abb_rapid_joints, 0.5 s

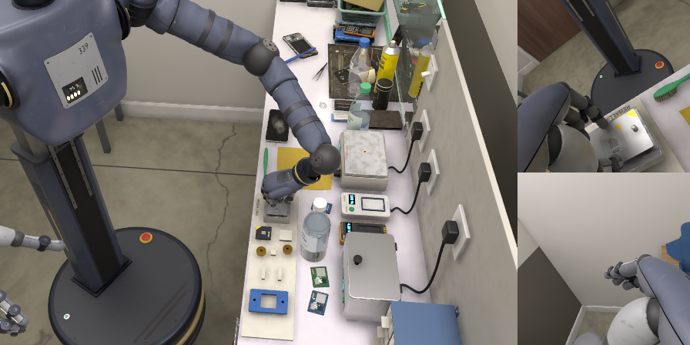R joints 59 105 -44 144 47 -63 140, 460 -372 500, 76 36 -54, 45 -89 3, 96, tips 15 -12 123, 21 106 124, 4 106 125, -13 107 122, -28 104 102. L joints 53 34 -74 63 94 -96 -123, 460 242 56, -4 7 -100, 87 49 0, 20, tips 15 -22 124, 16 -71 126, 7 -44 65, -10 -42 57, -21 -41 52. Torso joints 777. Base. Camera 896 -499 1097, -38 56 -74, 83 56 1
T_ROB_R: MoveAbsJ [59.0,104.9,-44.1,143.7,46.5,-62.7,140.1], vmax, fine, tool0;
T_ROB_R: g_MoveTo 96.0;
T_ROB_R: Set_thumb [14.9,-12.0,123.1];
T_ROB_R: Set_index [21.1,105.6,124.2];
T_ROB_R: Set_middle [3.9,106.3,125.3];
T_ROB_R: Set_ring [-12.5,106.7,121.6];
T_ROB_R: Set_little [-28.1,104.4,102.2];
T_ROB_L: MoveAbsJ [53.4,33.8,-73.9,63.0,94.2,-96.2,-123.0], vmax, fine, tool0;
T_ROB_L: g_MoveTo 20.5;
T_ROB_L: Set_thumb [15.4,-22.4,124.5];
T_ROB_L: Set_index [15.6,-71.5,125.5];
T_ROB_L: Set_middle [6.6,-44.4,64.7];
T_ROB_L: Set_ring [-9.7,-41.7,57.3];
T_ROB_L: Set_little [-21.4,-41.4,52.5];
Set_torso [777.2];
Set_base [0.0,0.0,0.0];

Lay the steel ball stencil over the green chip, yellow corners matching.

T_ROB_L: MoveAbsJ [53.0,33.1,-74.0,61.6,93.8,-95.7,-123.9], vmax, fine, tool0;
T_ROB_L: g_MoveTo 5.1;
T_ROB_L: Set_thumb [15.5,-28.8,123.3];
T_ROB_L: Set_index [15.7,-65.4,124.4];
T_ROB_L: Set_ring [-9.8,-41.9,56.9];
T_ROB_L: Set_little [-20.7,-41.0,52.9];
